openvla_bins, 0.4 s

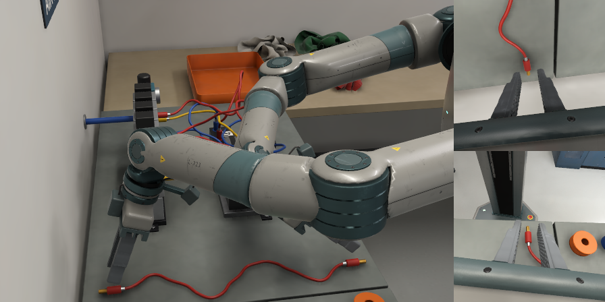R 240 171 1093, 77 55 32, 2 48 -88, 31. L -205 216 1023, -33 85 40, 17 47 -86, 31. Base. Camera 1583, 0 -88 -48

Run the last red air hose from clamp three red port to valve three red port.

128 129 128 128 128 128 61 128 128 128 128 128 128 62 128 128 128
